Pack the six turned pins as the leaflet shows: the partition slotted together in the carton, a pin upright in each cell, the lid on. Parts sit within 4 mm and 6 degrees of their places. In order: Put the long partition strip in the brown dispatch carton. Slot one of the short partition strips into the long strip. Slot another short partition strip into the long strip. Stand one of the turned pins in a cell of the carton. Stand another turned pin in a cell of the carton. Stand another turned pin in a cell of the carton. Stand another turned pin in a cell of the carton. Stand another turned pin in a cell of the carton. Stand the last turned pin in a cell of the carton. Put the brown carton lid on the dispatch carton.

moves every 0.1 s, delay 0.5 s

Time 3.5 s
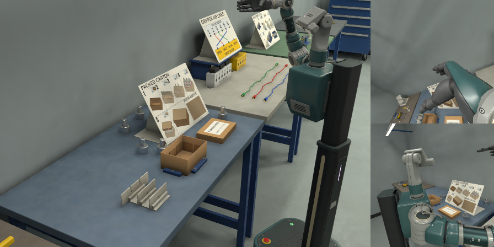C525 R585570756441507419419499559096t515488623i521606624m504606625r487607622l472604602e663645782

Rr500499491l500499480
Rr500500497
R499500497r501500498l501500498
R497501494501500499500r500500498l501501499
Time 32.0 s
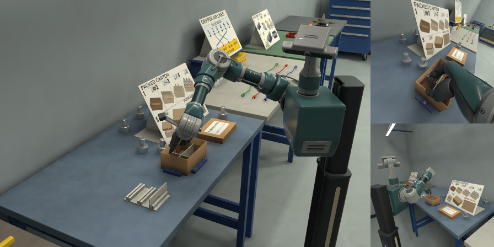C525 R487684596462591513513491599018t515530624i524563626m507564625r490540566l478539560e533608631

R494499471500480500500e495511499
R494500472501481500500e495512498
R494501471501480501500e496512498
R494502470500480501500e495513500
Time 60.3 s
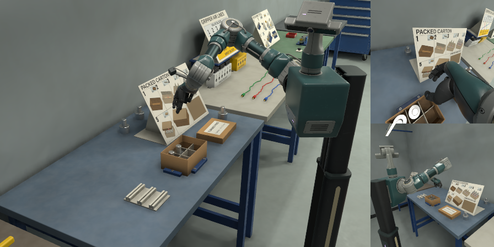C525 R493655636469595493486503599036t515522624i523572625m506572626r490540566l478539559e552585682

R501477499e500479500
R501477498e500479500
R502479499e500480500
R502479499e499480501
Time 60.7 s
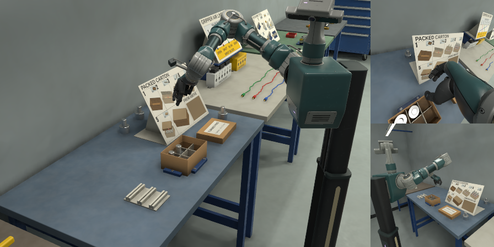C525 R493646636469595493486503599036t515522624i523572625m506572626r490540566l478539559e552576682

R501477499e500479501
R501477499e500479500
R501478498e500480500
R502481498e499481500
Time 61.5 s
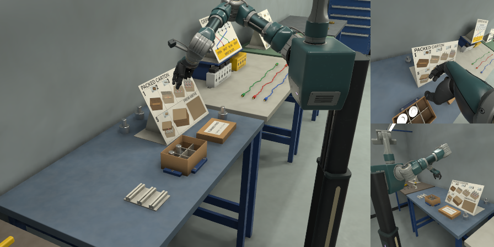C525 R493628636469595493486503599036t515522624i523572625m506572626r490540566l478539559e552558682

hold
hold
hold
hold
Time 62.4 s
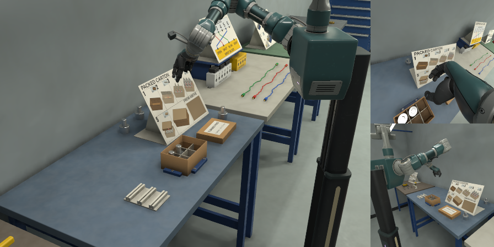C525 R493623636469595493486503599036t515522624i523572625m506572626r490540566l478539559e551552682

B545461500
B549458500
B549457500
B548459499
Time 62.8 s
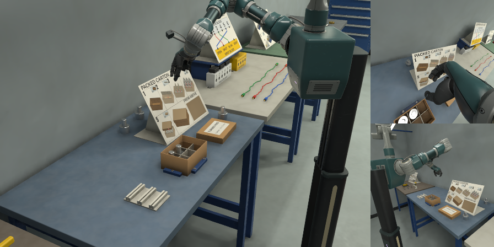C525 R487622641468595493486502599036t515522624i523572625m506572626r490540566l478539559e546552688

B544462499
B538468499
B529475500
B519484500
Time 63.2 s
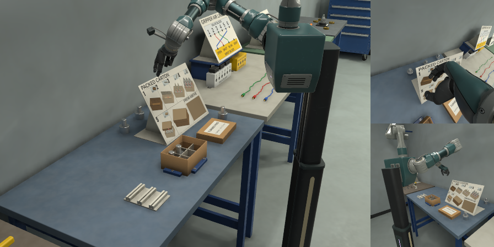C525 R467623659469595493487503599036t515522624i523572625m506572626r490540566l478539559e527552704

B509492500
hold
hold
hold
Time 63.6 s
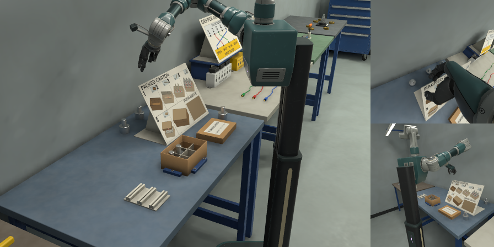C525 R452623674469595493487503599036t515522624i523572625m506572626r490540566l478539559e511552718

hold
hold
hold
hold
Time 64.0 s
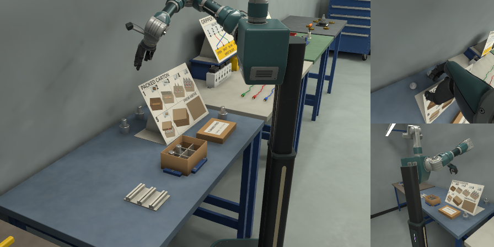C525 R451622675468595493486503599036t515522624i523572625m506572626r490540566l478539559e509552720

hold
R500507510500500499500
R498516523499500498500
R496527537498500496500
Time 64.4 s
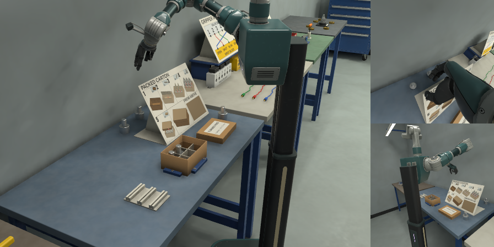C525 R450623675469595493487503599036t515522624i523572625m506572626r490540566l478539559e509552720

R495532543498500494500
R494536545497500493500e514530526
R494536544497500493500e514530524
R494538544497499493500e513529520
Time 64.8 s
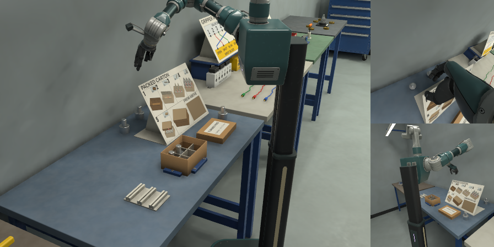C525 R449626679470595493487503599036t515522624i523572625m506572626r490540566l478539559e511554724

R495539543498499493500e511529516
R495541541498500493500e508528512
R495542539498500493500
R495544537498500493500
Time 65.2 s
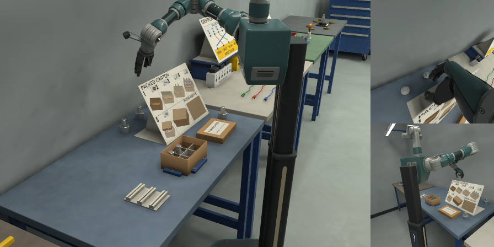C525 R447640698479597488487509599036t515522624i523572625m506572626r490540566l478539559e517565734

R496547534498500493500
R497548528498500494500
R497548522498500495500
R499540514499500497500
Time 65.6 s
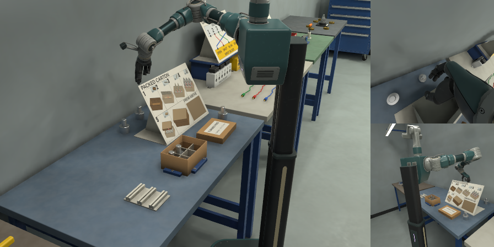C525 R445657715490598484488514598036t515522624i523572625m506572626r490540566l478539559e520575738

R500531506
R501519501
R501511499
R501504499
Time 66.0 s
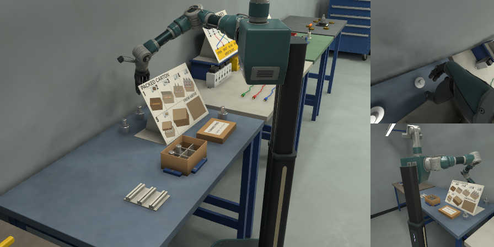C525 R444677727500598481489519598036t515522624i523572625m506572626r490540566l478539559e517584737

hold
hold
hold
hold
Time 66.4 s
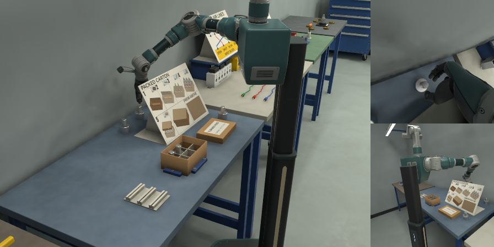C525 R444686729501598480489520597036t515522624i523572625m506572626r490540566l478539559e515589735

hold
R502499498
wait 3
R500505498t500501500i500499500m500498500
R500511498t501507499i500496500m500496499r500500499l501501499
R500516497500500499500t500502500i500499500m500499500r500500501l501500500
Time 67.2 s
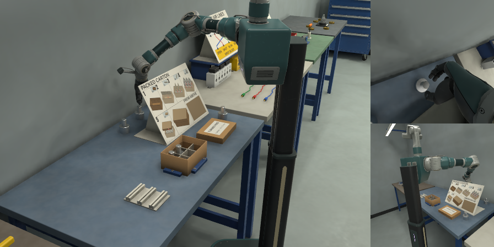C525 R444687729501598480489520597036t515522624i523572625m506572626r490540566l478539559e514589735

R500515498t500508498i500496499m500496498r500500499l500500499e493507492
R500513498t499499501i500498500m500498500r500500501l500500501
R501510499t500505500i500493500m500496500
Rt500501501i500497500m500497501
Rt500504500i500495500m500496500
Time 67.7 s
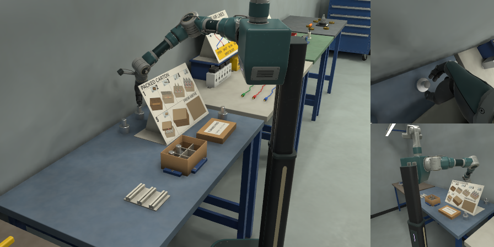C525 R443690728501598480490520597030t515525624i523570625m506570625r490540565l479539559e513591733

R501499499t500503500i500501500m500495500
Rt500504500
Rt501512497i499494498m500495498r500500499l500500499
R500494495t502519493i499489497m500492496r500500497l500500497
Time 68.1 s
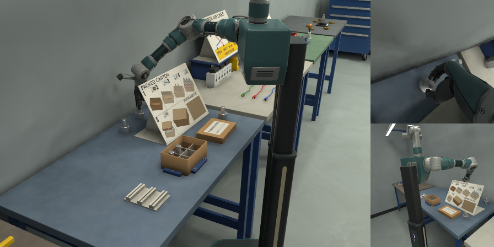C525 R443696728502598480490520597023t515528624i524566625m506566625r490540566l479539560e511593731

R499486489t501516495i499491498m500493497l501500497
R496475478499498500500t501516494i499491497m499491496r500500497
R493466465500496500500t502517494i498488497m499490496r500500497l501501497
R491461456500494501500t502519493i498487496m500490496r500500497
R491466450500491500500t502515494i498491497m500493497r500500497l500500498
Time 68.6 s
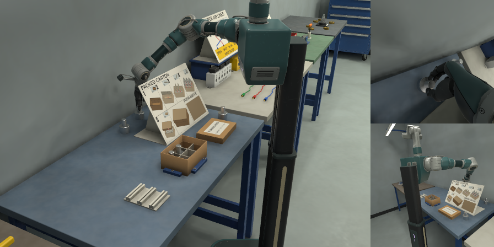C525 R443695728502598480490520597018t515532624i524565625m506564625r490540565l479539559e511593731

R491470450500487500500i499493498m500495498r500500497l500500498
R491471449500484499500t499487505i501505502m500505503r500500505l500499505
R493475456500485500500t499495503i500501501m500502502r500501504l500500504e489485486
R497486474499491500500t499487505i501504502m500507504r500501504
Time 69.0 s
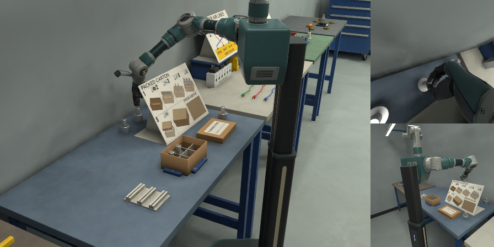C525 R440684716502598480485520597000t517546619i523556623m506555622r490540561l479540555e509588730

Rm500504502r500500502l500500502
hold
R501500501500500500500
hold
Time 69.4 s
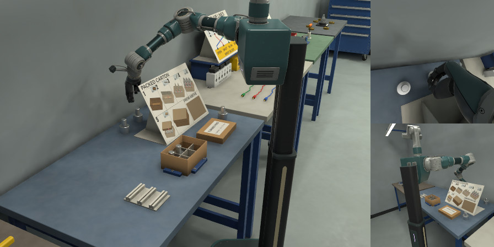C525 R436672697506598481466520592001t516541622i523558624m506556623r491540564l479539557e504582725

R501499498
hold
R502499504501502500500t500494500i500505500m500505500
R504499512501505501500t500489500i500511500m500511500
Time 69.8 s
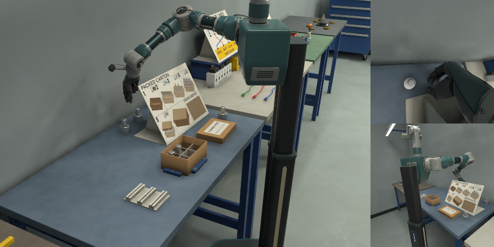C525 R436671695507598481464520591011t515534624i524560626m506560625r491540565l479539559e504581724

R506502522502510501500t500489500i500511500m500511500
R508507528503514501500
R509513531505517501500
R509516532505518501500
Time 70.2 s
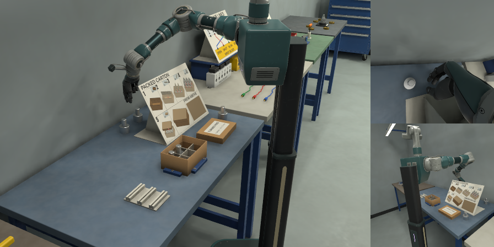C525 R436671695507598481464520591013t515533625i524561626m506561625r491540566l479539559e504581724

R508519531505518501500
R508521529505518500500
R507521522505515500500
R505520515504510500500
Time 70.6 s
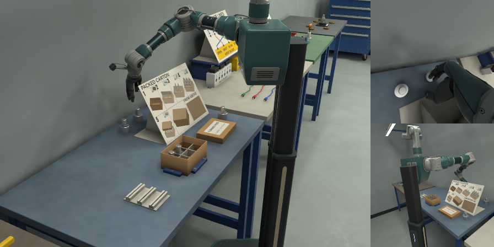C525 R438674706502599484481516597035t515522625i524572626m506572625r491540566l479539559e506582727

R503517507
R502512502
R502506500
R501502499e502508501
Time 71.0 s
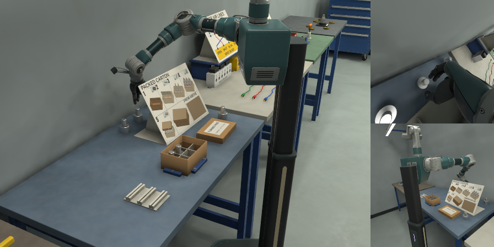C525 R441683718499600490505510599035t515522625i524572626m506572625r491540566l479539559e506588726

R501500499e503507502
R501500499500501500500e502507501
R501499499e501502500
hold
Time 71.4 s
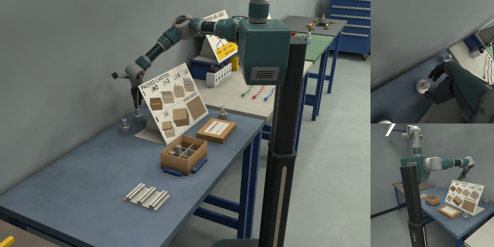C525 R441688720499600492508508599035t515522625i524572626m506572625r491540566l479539559e505591725

hold
R501509499t500502500i500499500
R501518500t500508499i499496499m500497499
R501518500t500503500i500497500m500498500
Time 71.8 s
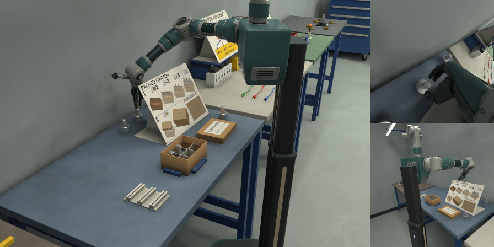C525 R441689720499600492509508599035t515522625i524572626m506572625r491540566l479539559e506593726

R501511500t500505500i500493500m500493500
R501505499t500503500i500491500m500490500
R501503499t500504500i500495500m500495500
Rt500504500i500498500m500495500
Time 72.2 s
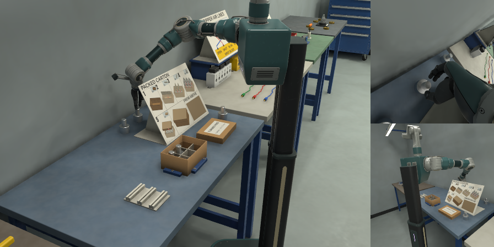C525 R441692720499600492509508599032t515524624i524571625m506571625r491540566l479539559e505595724

Rt500506499i500496499m500497499
Rt502519494i498489497m500490496r499501498l500500498
Rt503530487i497484494m499485493r500500497
Rt503527489i498486495m499487494r500500497l501500497
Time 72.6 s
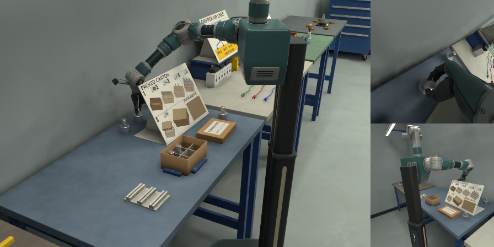C525 R441696721499600492509508599020t515529624i524563626m506563625r491540566l479539559e504597723

R502495499t502524491r500500497
R502489499t503522492i498487496m501488495r500500497l501501498
R501486499500500501500t502521493r500500497l500500498
Rt502519493i497488496m501490496r500500497l500500498
R501492498t501517495i498490497m500491497l500500498
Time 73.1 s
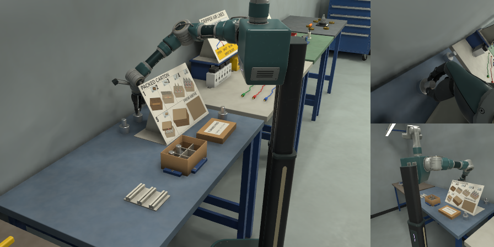C525 R441696721499600492509508599016t515531624i523562625m505562625r490540563l479539557e504598723

Rt501515495m499492497r500501498l500501498
Rt501513496i498491497l500501498
Rt501512496i499492497m500494497r499501498
Rt501511497l500501499
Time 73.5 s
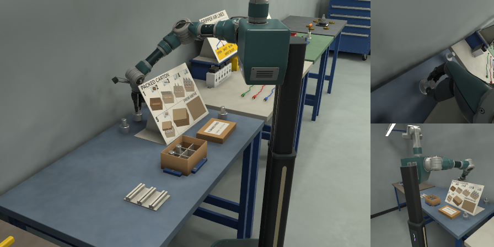C525 R441693720498600492509508599016t515531624i524562626m506562625r491540560l479539554e505596725

Rr499501499l500501499
Rt501513496i498492498r500502499
Rt502515496m500494497
R501495499
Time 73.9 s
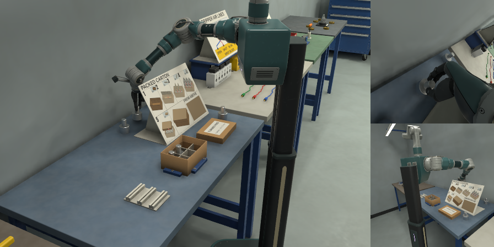C525 R441692720498600492509508599016t515531624i524562626m506561626r490541557l479540552e505595725

R501486499
R501475497500499500500t501513496
R500463492500498500500
R500456486500497500500t501511497
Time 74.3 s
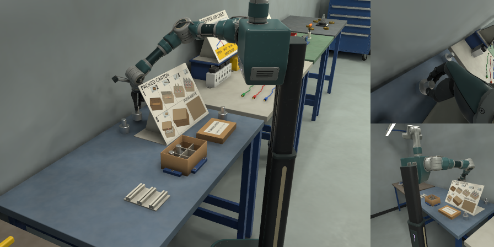C525 R441693720498600492509508599016t515530624i524562626m506561625r490542556l478541551e505595725

R498453480500495500500m500494498
R498455475500493500500i498492497
R497459469500492500500m499495498
R497462466500491500500t502510497i498493498e494480492
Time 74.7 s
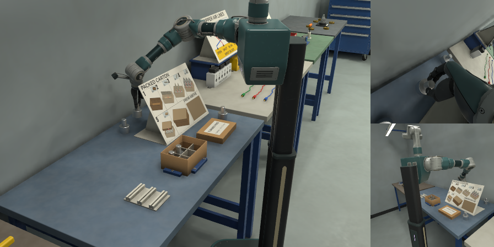C525 R441685720498600492508508599016t515531624i524562626m506562625r490543556l478541551e506591727

R497466462500490499500
R498468460500489499500t502511497m500495498
R499472457499489500500t500510497i499493498m500495498
R500479457499489500500
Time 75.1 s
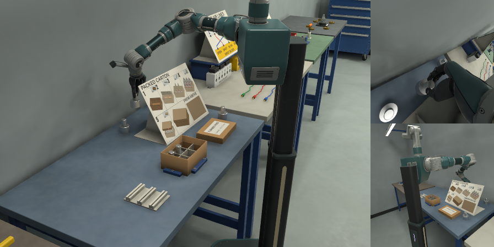C525 R440667711498600492499508600017t515530625i524562626m506561625r490543556l478541551e507583728

R500482455500489500500t498493503i501505502m501504502r500498507l501498506
R501483454500489500500
R503484453500490500500
R505486452500491500500i501501500
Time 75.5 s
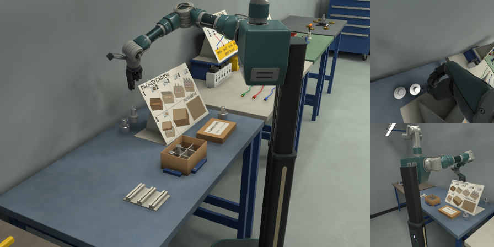C525 R438654695500600492485508599000t517540622i522555624m506556623r490543556l478541551e504576723

R507489456500492500500r500500502l500500502
R505494472500495500500r500500502
Rr500500502l500500502
Rr500500502
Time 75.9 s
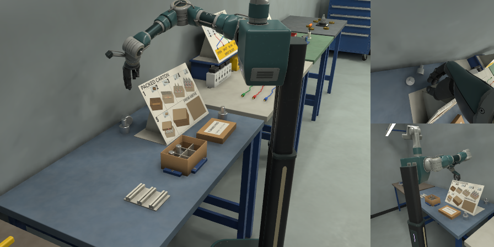C525 R438648677501600492470508595011t515534624i523560626m507560625r490541563l479539557e499572716

hold
hold
hold
hold
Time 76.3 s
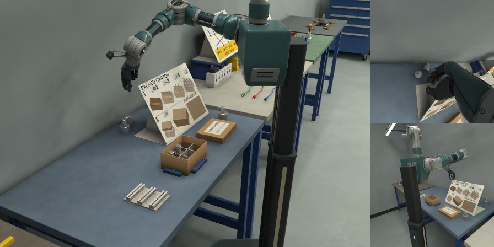C525 R439645665502600493463507593012t515533625i524560625m507560625r490541565l479539559e495571710

B502504500
B506512501
B510522503
B515531504
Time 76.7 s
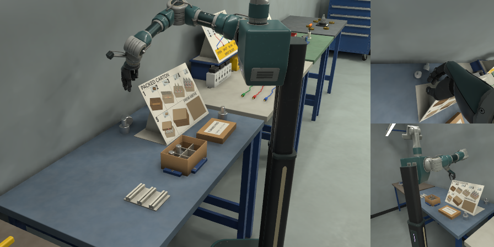C525 R439645665502600492463508593012t515533625i524560625m507560625r490541566l479539559e496571710

B519540505
B523548506
B526554507
B528559507
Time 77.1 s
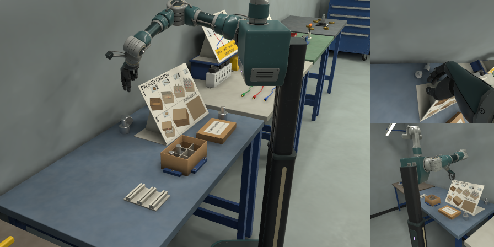C525 R437645662502600492463508593012t515533625i524560625m507560625r490541566l479539559e493571705

B530563507
B531566507
B531566508
B531566508
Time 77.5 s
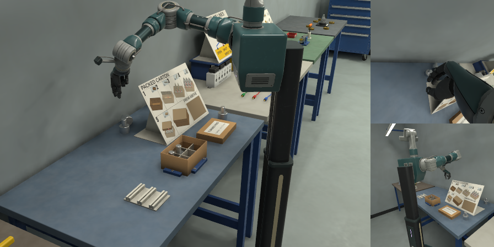C525 R427645640502600492461508592012t515533625i524560625m507560625r490541566l479539559e483571686

B530564508
B529561507
B526556507
B524550506
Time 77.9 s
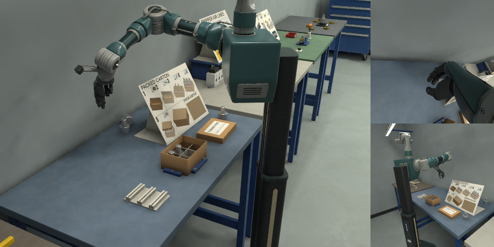C525 R414645611502600492459508591012t515533625i524560625m507560625r490541566l479539559e469571658

B520543505
B517534504
B512526503
B508516502
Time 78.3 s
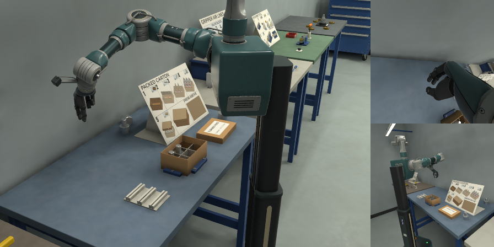C525 R402645583502600493457508590012t515533625i524560625m507560625r490541566l479539559e456571631

hold
hold
hold
hold
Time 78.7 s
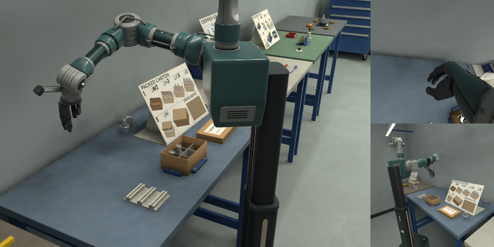C525 R395645565502600493456508590012t515533625i524560625m507560625r490541566l479539559e449571615

hold
hold
hold
hold
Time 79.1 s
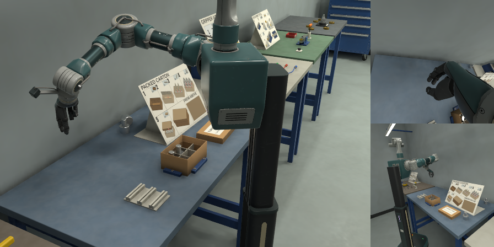C525 R395645565502600492456508590012t515533625i524560625m507560625r490541566l479539559e448571613

hold
R505501512500501500500t500498500i500502500m500502500
R508504525500503501500t500492500i500508500m500508500
R512507540499509503500t500488500i500512500m500512500
